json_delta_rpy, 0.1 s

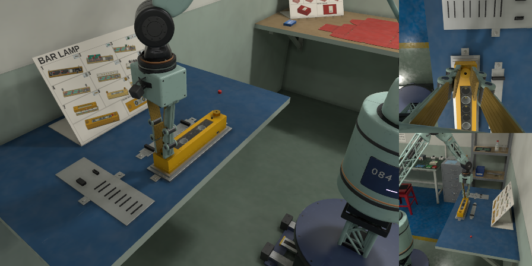R 557 -532 868, 0 0 -100, -16 -99 0, 23. Base. Camera 1060 -37 1408, -66 -49 -58, -60 80 0

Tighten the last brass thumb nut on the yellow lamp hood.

{"arm": {"position": {"x": 0.2, "y": -0.3, "z": -0.3}, "rotation": {"roll": 0.0, "pitch": 0.0, "yaw": -8.3}, "grip": 0.00}}
